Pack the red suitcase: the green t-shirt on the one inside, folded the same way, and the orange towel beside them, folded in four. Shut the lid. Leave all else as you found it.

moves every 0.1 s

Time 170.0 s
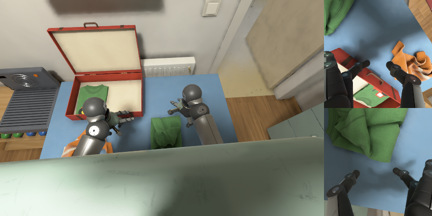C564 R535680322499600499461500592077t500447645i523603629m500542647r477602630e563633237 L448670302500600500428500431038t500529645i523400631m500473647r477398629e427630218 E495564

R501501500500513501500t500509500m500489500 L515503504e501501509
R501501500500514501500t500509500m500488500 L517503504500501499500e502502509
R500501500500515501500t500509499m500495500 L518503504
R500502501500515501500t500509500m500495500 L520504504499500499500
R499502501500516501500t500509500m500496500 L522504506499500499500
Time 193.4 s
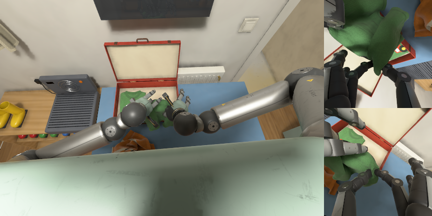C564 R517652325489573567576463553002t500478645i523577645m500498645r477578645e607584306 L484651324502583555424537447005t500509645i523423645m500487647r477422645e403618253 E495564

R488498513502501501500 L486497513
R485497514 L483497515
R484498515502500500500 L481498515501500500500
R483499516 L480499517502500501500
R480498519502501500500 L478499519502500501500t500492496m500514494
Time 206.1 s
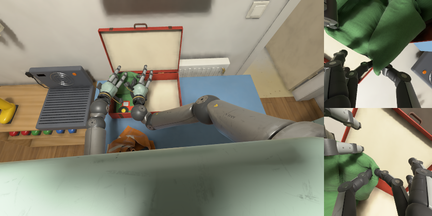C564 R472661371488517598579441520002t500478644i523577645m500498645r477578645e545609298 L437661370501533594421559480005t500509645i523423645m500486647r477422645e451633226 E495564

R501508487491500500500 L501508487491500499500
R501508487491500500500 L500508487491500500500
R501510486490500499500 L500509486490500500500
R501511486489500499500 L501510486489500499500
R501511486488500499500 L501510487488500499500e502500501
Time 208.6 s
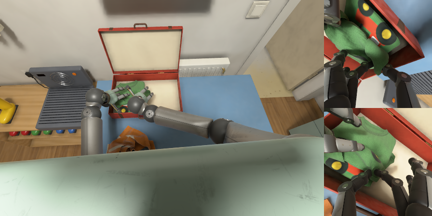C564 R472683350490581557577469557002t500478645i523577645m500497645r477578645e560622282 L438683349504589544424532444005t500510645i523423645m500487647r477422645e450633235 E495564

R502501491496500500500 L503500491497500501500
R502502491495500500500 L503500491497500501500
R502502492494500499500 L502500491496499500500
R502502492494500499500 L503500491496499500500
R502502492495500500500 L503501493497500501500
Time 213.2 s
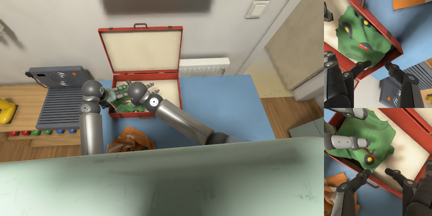C564 R478670342491593536572481566033t500474645i523602629m500524647r477601631e557627271 L439672341502595530424521438030t500525645i523401632m500477646r477402633e453633236 E495564

R518485493496494497500 L495485492497500500500
R520485492496494498500 L494486490497500500500
R522488491497494498500 L493486489498500500500
R524490491498494497500 L492488488498500500500r500494494
R524492491498495497500 L493490488497500500500
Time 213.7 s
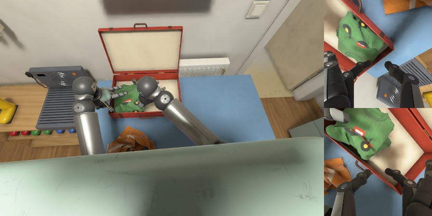C564 R489664338492595529563482575033t500474645i523602629m500524647r477601631e559630263 L435665336503597525424518438030t500525645i523401632m500477646r477402633e457632237 E495564

R522494492497495498500 L492491489r500496496
R520496492497495498500 L493492490498500500500r500496496
R518497492498496498500 L494494490
R513498494 L496496493r500496496
R506499497 L498498496
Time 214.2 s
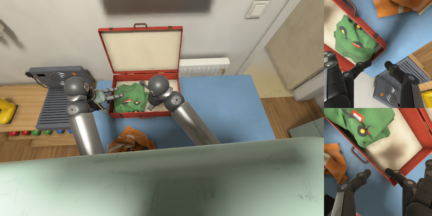C564 R499662335493597525557483580033t500474645i523602629m500524647r477601631e560632256 L432662331503597523424517437030t500525645i523401632m500477646r477402633e459632237 E495564

hold
hold
Lr500496496
hold
R501500499
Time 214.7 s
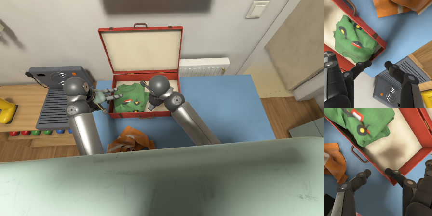C564 R499662335493597525557483580033t500474645i523602629m500524647r477601631e560632256 L431662331503597523424517437030t500525645i523401632m500477646r477402633e459632237 E495564

R501505499e496506499 L500505499r500494494e496506501
R501513499e496514499 L500513499e496515501
R500519499e498520500 L500519499r500496496e498520501
R500520499e499521501 L501520499r500496496e499521502
R500516499e499518501 L501516499e499518502
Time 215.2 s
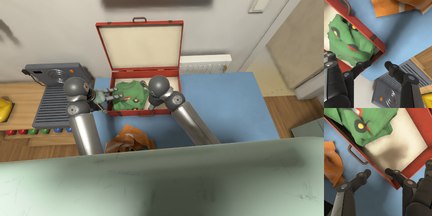C564 R499662335493597525557483580033t500474645i523602629m500524647r477601631e560631255 L431662331503597522424516437030t500525645i523401632m500477646r477402633e459631237 E495564

R501508499e499510501 L500508499r500496496e499510502
L500501499500500500500e499502502
Le499499502
hold
Lr500496496
Li500498498r500498498
Lt500505502i500501500m500495502r500501500
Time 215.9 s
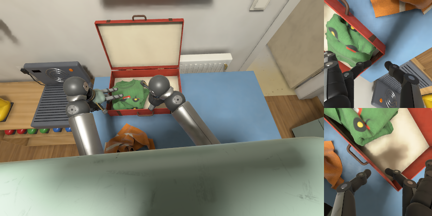C564 R499662335493597525557483580033t500474645i523602629m500524647r477601631e560632255 L431662331503597522424516437030t500525645i523401633m500477646r477402633e459632237 E495564

Lt500520505i500508505m500480504r500507505
Lt500537503i500511507m500465503r500511507
Lt500543499i500515509m500462500r500514508
Li500511505m500467496r500510505
Li500505502
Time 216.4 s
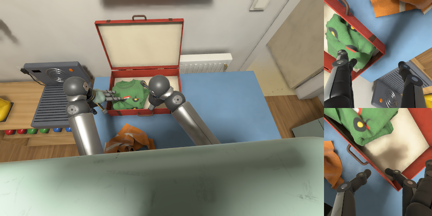C564 R499662335493597525557483580033t500474645i523602629m500524647r477601631e560632255 L431662331503597522424516437112t500565649i523423647m500436649r477423647e459632237 E495564

Lt500511496
Li500496497r500496497
L501499500t500503498i500500498m500500499r500500498
R503499499500499500500 L503498503499501501500t500498499i500503498m500504500r500504498
R507499498500498499500 L506497508499503501500t500494500i500508498m500507500r500508498
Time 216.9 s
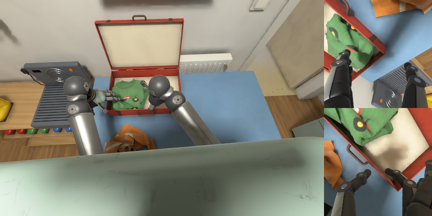C564 R499662335493597525557483581033t500474645i523602629m500524647r477601631e560632255 L432662331502598522424516437126t500573645i523429649m500428647r477429649e458632238 E495564

R509499497500497498500 L508497513498504502500t500491500i500508498m500509500r500508498
R511499497500496498500 L509497515498504502500t500489500i500508499m500510500r500508499
R512499497500496499500 L509497516498505502500t500491499i500509499m500511499r500509499
R513499497500496499500 L510497517498505501500t500492500i500510500m500511500r500510500
R514499496500496498500 L510498518498505502500t500494500i500510500m500511500r500510500
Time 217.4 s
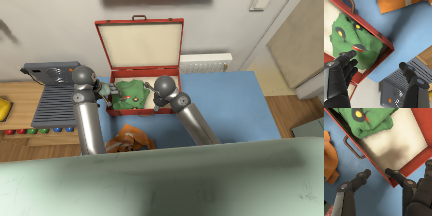C564 R505661333494597524550482584033t500474645i523602629m500524647r477601631e561633252 L436660340501598518418511443098t500560645i523443647m500444647r477444647e453632246 E495564

R515499495500496498500 L510499520498506502500t500494500i500511500m500511500r500511500
R516499495500496498500 L510499523497506502500t500493500i500510500m500505500r500510500
R517499495500495498500 L511499525497506501500t500492500i500504500m500504500r500504500
R519500494500494497500 L512502528497506501500t500491499i500503500m500503500r500503500
R520500492500494497500 L512505532497507501500t500501500i500501500m500501500r500501500
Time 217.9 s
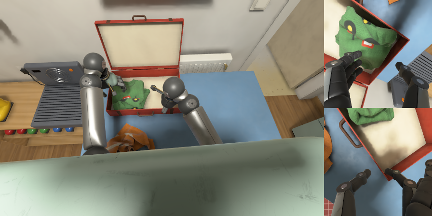C564 R514661331496597524542480589033t500474645i523602629m500524647r477601631e564633246 L442661353499599512412505452079t500551645i523454647m500454647r477454647e450628260 E495564

R522500491500494497500 L511508535496508500500t500497500i500505500m500504500r500505500
R522500491500494497500 L511510535496508500500t500500499i500501500m500501500r500501500
R522500492501494497500 L511512531496508500500t500495500
R520501492501494497500 L509512526497507500500t500495500i500501500m500502500r500501500
R519500492500494498500 L507511519498505500500t500499500i500499500m500499500r500499500
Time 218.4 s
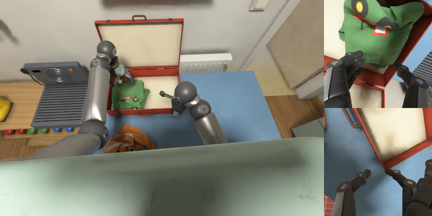C564 R526662327498597524530477593033t500474645i523602629m500524647r477601631e568633238 L447667371500600504406501465074t500548645i523457647m500456647r477457647e447618279 E495564

R518499493500495498500 L505511513499503500500m500500499
R517499493501495499500 L504511510499502500500t500499500m500499500
R516499494501495499500 L504511508t500498500
R514500494501496499500 L503511506499501500500
R512500495501496498500 L502511505499502500500
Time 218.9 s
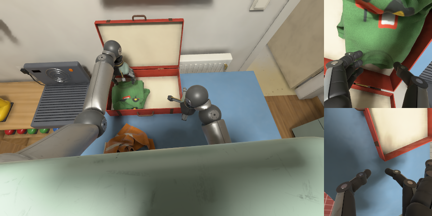C564 R534662324498597525521476595033t500474645i523602629m500524647r477601631e568633230 L450674377499600501405500469073t500546645i523456647m500456647r477456647e446613286 E495564

R509500497501496498500 L501510503
R507500497500497499500 L500508500
R505499497500498500500 L500507498
R504499497500498500500 L500507498
R504499498500498499500 L500506499
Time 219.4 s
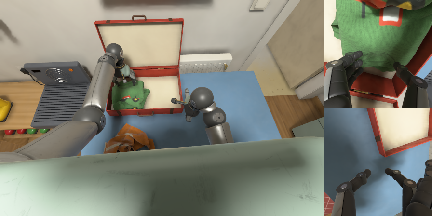C564 R538662323498597526515475596033t500474645i523602629m500524647r477601631e567632227 L450679378500600500405500470073t500546645i523456647m500456647r477456647e445611288 E495564

R503499498 L500506499
R502499498500499499500 L500505499
R502500498500499500500 L500504499
R501500498500499500500 L500503499
R500499498500499500500 L501503499
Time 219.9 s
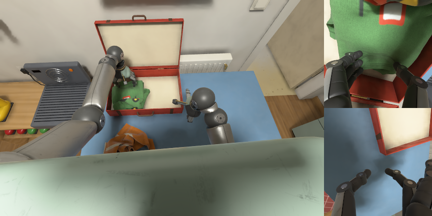C564 R539662322498597525513475596033t500474645i523602629m500524647r477601631e567632226 L450682378499600500405500470073t500546645i523456647m500456647r477456647e445611288 E495564

R500499499 L501502499
hold
L500499499
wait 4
R500500500
hold
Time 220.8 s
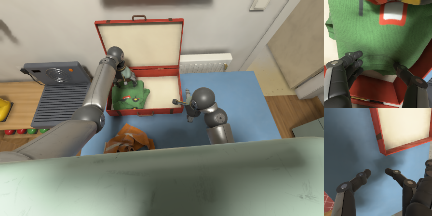C564 R539662322498597525512475596033t500474645i523602629m500524647r477601631e567632226 L450683378500600500405500470073t500546645i523456647m500456647r477456647e445611288 E495564

hold
hold
L500501499
L500503499
L500504499
L500503499
